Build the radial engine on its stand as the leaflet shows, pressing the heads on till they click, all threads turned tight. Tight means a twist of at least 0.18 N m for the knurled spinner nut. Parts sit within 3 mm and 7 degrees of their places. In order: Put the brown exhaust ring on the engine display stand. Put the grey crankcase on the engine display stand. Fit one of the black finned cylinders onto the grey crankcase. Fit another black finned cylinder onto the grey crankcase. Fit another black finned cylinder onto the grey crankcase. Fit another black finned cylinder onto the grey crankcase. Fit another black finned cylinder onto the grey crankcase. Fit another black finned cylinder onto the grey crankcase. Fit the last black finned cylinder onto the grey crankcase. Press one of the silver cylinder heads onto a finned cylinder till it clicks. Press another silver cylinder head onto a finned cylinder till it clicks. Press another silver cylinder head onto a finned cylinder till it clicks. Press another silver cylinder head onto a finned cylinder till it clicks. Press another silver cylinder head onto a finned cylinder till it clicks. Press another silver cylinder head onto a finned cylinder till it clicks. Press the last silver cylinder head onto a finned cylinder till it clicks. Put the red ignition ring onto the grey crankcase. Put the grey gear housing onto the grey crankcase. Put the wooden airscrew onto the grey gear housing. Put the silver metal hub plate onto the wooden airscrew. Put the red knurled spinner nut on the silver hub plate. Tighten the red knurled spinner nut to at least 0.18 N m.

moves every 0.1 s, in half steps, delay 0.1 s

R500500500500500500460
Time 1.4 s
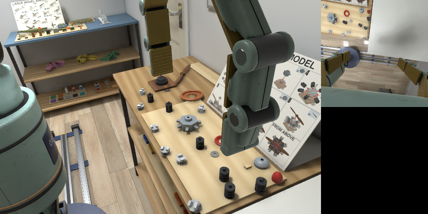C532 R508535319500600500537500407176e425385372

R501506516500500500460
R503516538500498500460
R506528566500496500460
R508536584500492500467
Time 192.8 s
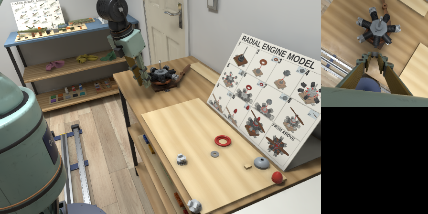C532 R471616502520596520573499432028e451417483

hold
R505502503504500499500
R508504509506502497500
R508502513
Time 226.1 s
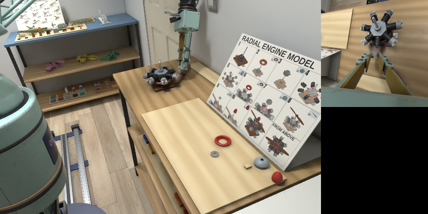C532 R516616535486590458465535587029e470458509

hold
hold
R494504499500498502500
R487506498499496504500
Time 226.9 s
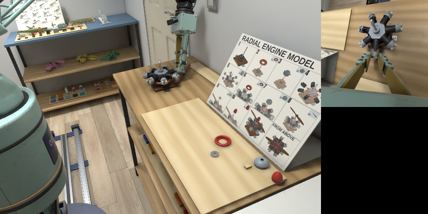C532 R512617534485590459463534587029e469456509

R491500498
R493500497
R495500497
hold
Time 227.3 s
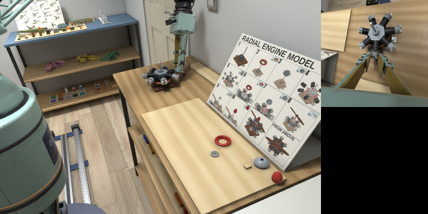C532 R511617533485590459463533587029e468455509

hold
R504502501
R509502504
R509500504500500498500
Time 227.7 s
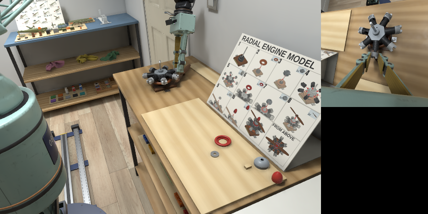C532 R512617534485590459463533587029e469456509

R502496502501500496500
R498496498
R493498497
R493500497
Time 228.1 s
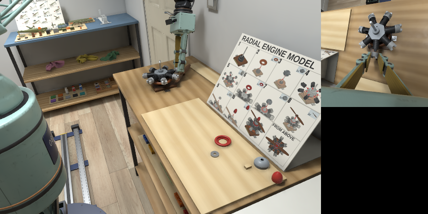C532 R512617534487590459464534587029e468455508

R493500497
R496500499
hold
hold
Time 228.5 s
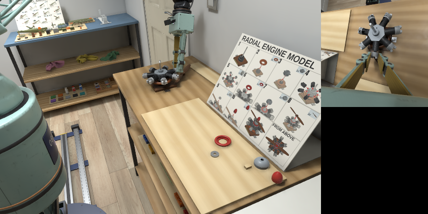C532 R511617533487590459464534587029e467454508

hold
R499500496500502500500
R497500494
R495500495502502500500
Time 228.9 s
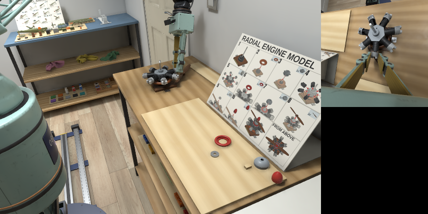C532 R511617533486590459465534587029e468454508

R493498495
R495498497
hold
hold
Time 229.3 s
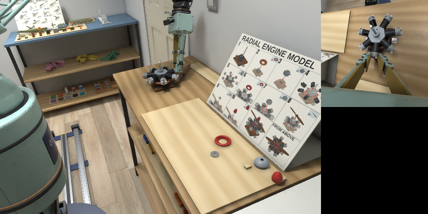C532 R510616532487591460465533588029e467453507

R498502500498500500510
R498500500498500500507
hold
R500500500
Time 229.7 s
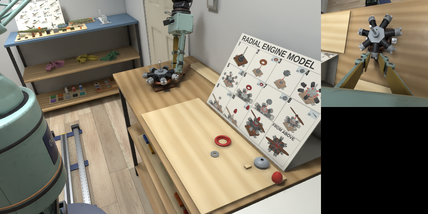C532 R510616532486590460465534587037e467453508

R502500502
R513500506
R525498512
R531500515
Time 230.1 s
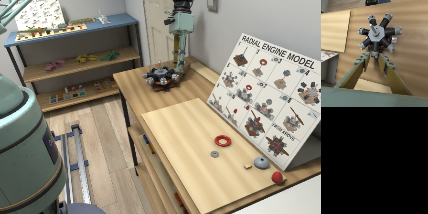C532 R512616533486590459465534587036e468455508

R529498513
R516500507
R505500503
hold
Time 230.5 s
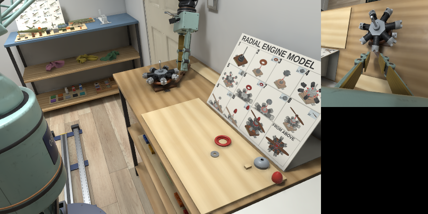C532 R516616535486590459465534587036e470457509

hold
R500500500502500500474
hold
hold
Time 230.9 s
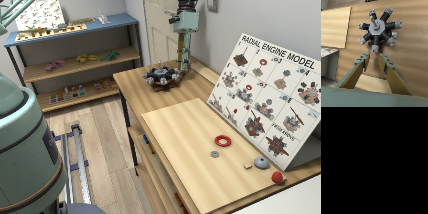C532 R516616535486591460465533588036e470457508

hold
hold
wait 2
R498500498
R495502497
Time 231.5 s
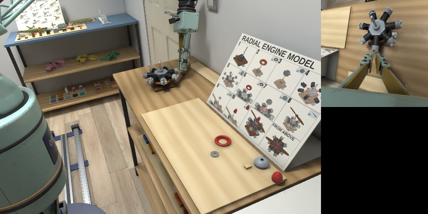C532 R516616535486591460465533588010e470457508

R495500495
R495498495
R493496497
R491496498
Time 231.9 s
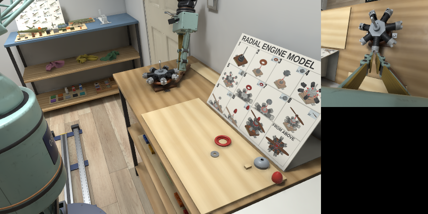C532 R515616534486591460465533588010e469455508

hold
hold
hold
R489500496
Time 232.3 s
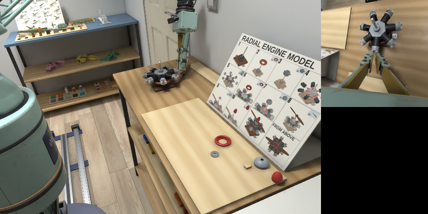C532 R515615535487591461465533588010e469455508

R487500494
R486500492
R484500493
hold
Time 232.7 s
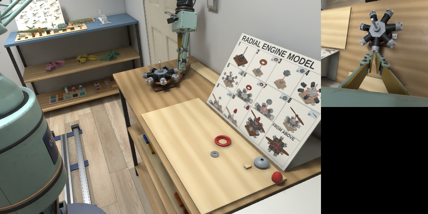C532 R515615534488591461465533588010e468454507

hold
hold
hold
R493502497498502502500
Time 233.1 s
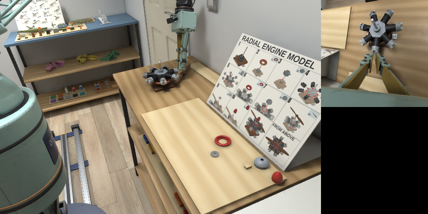C532 R515615534488591461465533588010e468454507

R498500500500500500500
R498500500
hold
hold
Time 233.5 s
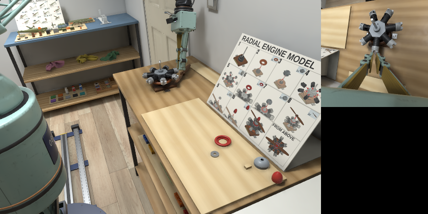C532 R515615535489591461465533588010e468453507

R510480500500502502540
R519458492500504500540
R511446459502512498540
R492450422501522496540
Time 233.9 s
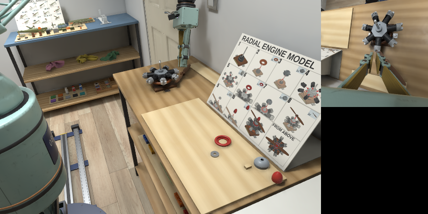C532 R517608532488592462468533589023e468449503

R485458397502536491540
R486464391502546489528
R489472388502552489500
R493476387502556489500
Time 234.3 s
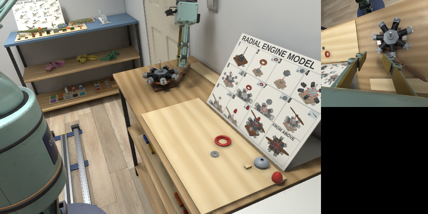C532 R514601509485594469499531595065e468432486

R497480387502556489500
R499484386502556489500
R503488385500556490500
R507490385500554490500
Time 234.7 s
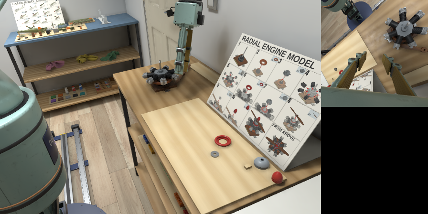C532 R514597485482596479541526587065e470421466

R513492386500554488500
R515494385500554488500
R517498387500554488500
R521502386500554488500
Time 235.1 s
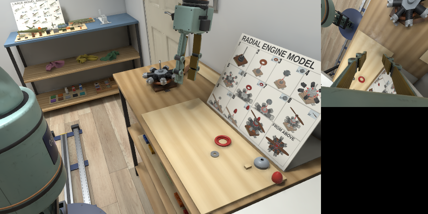C532 R517596461484598489574520564065e472414446

R526504389502554487500
R530506391501554486500
R535512392499554486500
R541516395499554486500
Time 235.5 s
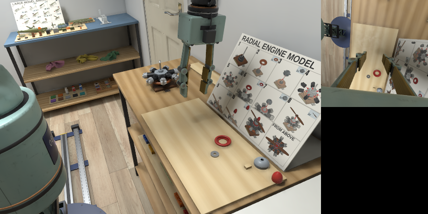C532 R523598437490599497595510529065e474411427

R548524397500552488500
R553530403500550488500
R561542415498540488500
R562552431498530490500
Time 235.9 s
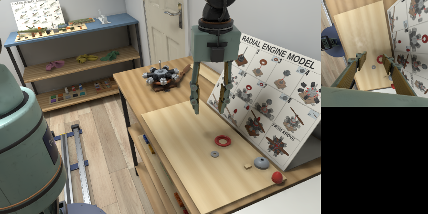C532 R532603419496600501600504497065e479413415

R547560459497516494500
R527558481497506494500
R512536498
R504514501
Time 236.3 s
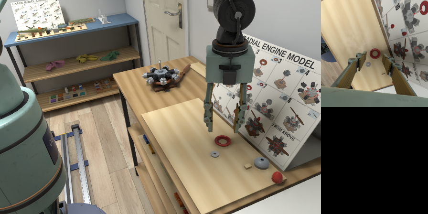C532 R540614411499600502599501485065e489423408

hold
R500500502
R500502500498500500500
R500514500
